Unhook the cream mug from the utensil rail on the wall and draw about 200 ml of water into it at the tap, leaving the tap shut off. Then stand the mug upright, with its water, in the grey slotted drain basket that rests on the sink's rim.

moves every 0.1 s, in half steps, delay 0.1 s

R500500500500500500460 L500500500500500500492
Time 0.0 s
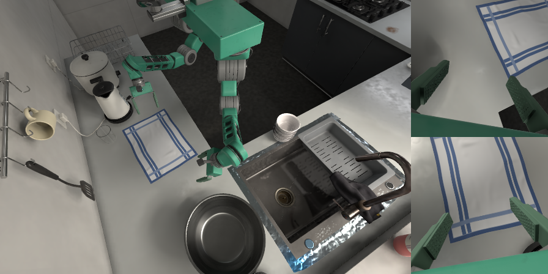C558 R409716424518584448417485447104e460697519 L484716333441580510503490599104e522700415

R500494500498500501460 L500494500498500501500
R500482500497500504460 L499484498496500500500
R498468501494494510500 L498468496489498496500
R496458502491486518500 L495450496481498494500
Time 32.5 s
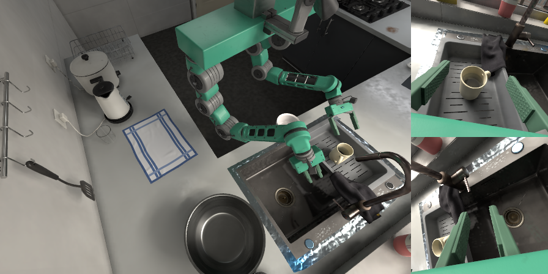C558 R606703314548577458414534463034e520713389 L668717380526542413404500471102e577707490

hold
hold
hold
hold
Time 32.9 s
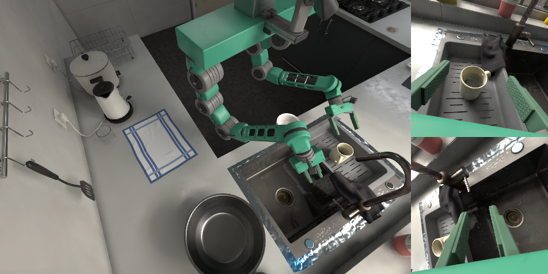C558 R606703314548577458414534463034e520713389 L668717380526542413404500471102e577707490

done
